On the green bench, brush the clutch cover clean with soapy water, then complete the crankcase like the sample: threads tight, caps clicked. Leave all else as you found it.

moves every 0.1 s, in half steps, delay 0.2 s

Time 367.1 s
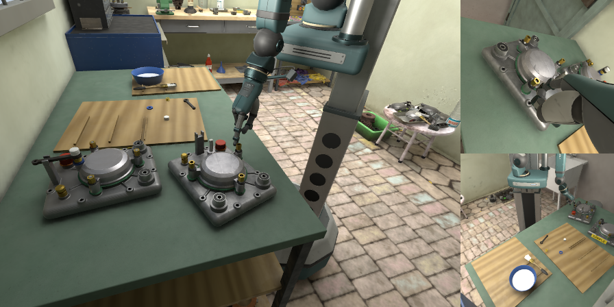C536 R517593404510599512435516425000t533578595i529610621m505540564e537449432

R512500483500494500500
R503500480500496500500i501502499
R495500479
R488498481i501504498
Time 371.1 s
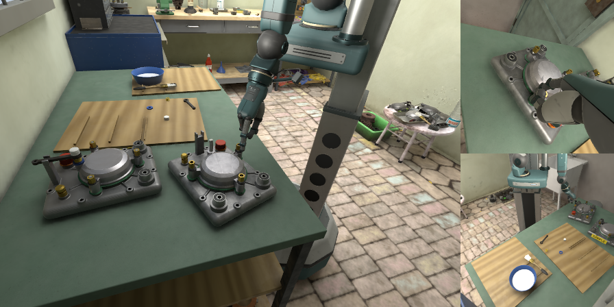C536 R519593398510599513439516422000t533578595i531609622m505540564e539450430

R489500519500506500500
R496498522500506500500i498498501
R505498521i499497501
R512500519
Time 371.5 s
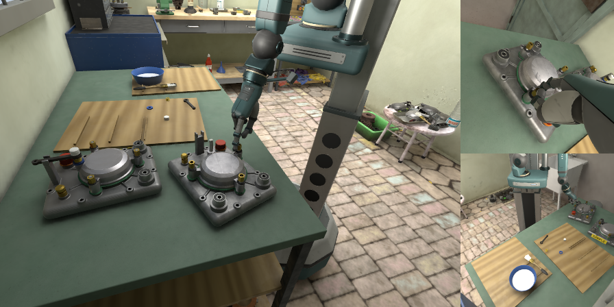C536 R516593399510599512437516424000t533578595i529613620m505540564e538450431

R516500514500498500500i500496502
R521500507500496500500i501497502
R518500496500494500500
R517500489500494500500
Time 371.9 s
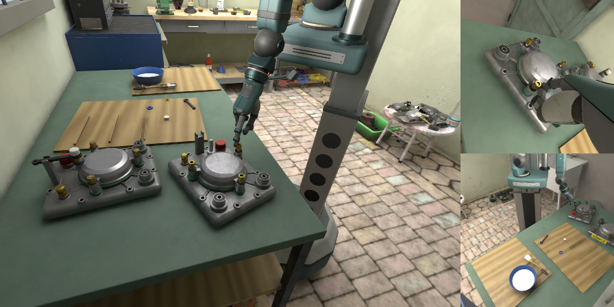C536 R518592403510599512436516425000t533578595i527610621m505540564e537449432

R512500483500494500500i501500499
R505500481500496500500
R497500480
R490500480i500503499
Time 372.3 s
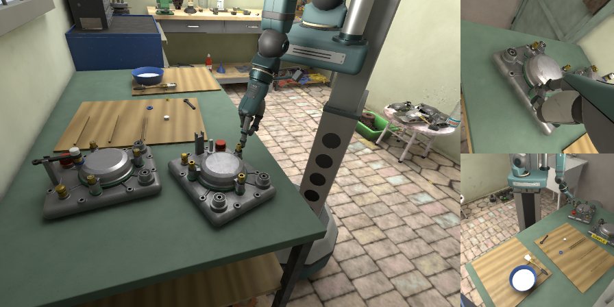C536 R521592402510599512439516423000t533578595i528607623m505540564e539449431

R484500486i500502499
R479500493500502500500i499503499
R478498503500506500500i498503499
R481498512
